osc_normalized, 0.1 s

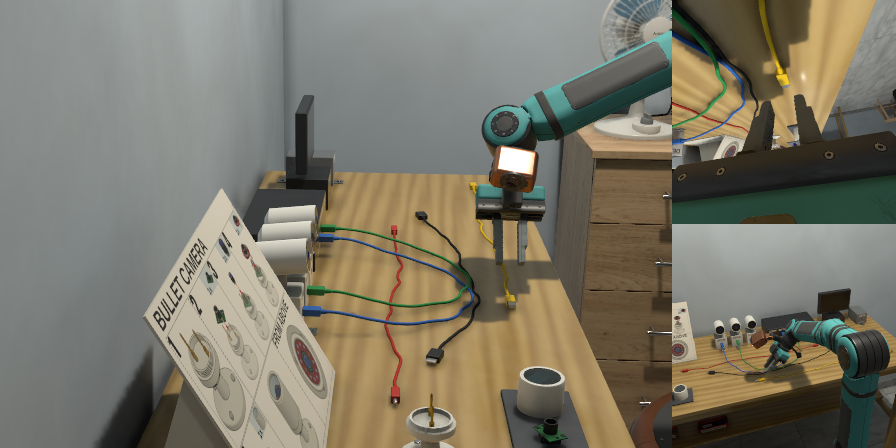R 485 325 70, -21 59 -78, -94 -35 -1, 25. Base. Camera 117 1820 617, 40 -86 -31, -91 -42 1

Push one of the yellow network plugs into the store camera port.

[-0.002, 0.000, 0.001, 0.000, 0.000, 0.000, 0.55, 0.000, 0.000, 0.000]
